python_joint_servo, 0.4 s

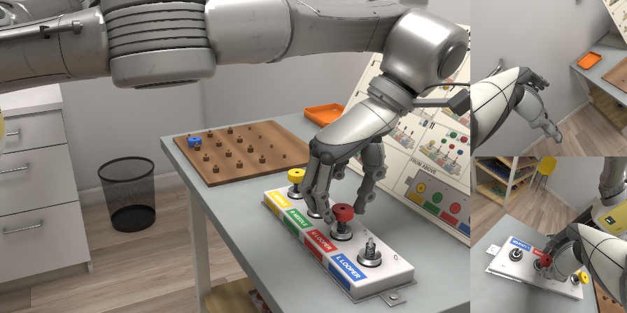R joints 91 55 -90 64 123 -115 -151, 644 -389 888, 0 1 -100, -100 1 0, 31, tips 15 27 135, 26 74 135, 7 74 135, -11 43 71. L joints 62 77 -23 123 79 -98 55, 584 339 1087, 0 0 -100, -100 0 0, 104, tips 9 10 133, 25 -112 135, 6 -113 135, -11 -113 131. Torso joints 571. Base. Camera 381 -900 1222, 20 89 -41, 97 -24 -4
right.servo_j([1.585, 0.965, -1.576, 1.122, 2.154, -2.015, -2.642])
right.gripper.move(0.031)
right.move_thumb(0.015, 0.027, 0.135)
right.move_index(0.026, 0.074, 0.135)
right.move_middle(0.007, 0.074, 0.135)
right.move_ring(-0.011, 0.043, 0.071)
left.servo_j([1.084, 1.349, -0.406, 2.150, 1.373, -1.709, 0.959])
left.gripper.move(0.104)
left.move_thumb(0.009, 0.010, 0.133)
left.move_index(0.025, -0.112, 0.135)
left.move_middle(0.006, -0.113, 0.135)
left.move_ring(-0.011, -0.113, 0.131)
torso.move(0.571)
base.move(0.000, 0.000, 0.000)

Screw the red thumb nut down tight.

right.servo_j([1.586, 0.970, -1.580, 1.134, 2.151, -2.008, -2.622])
right.gripper.move(0.024)
right.move_thumb(0.016, 0.032, 0.135)
right.move_index(0.026, 0.070, 0.135)
right.move_middle(0.007, 0.070, 0.135)
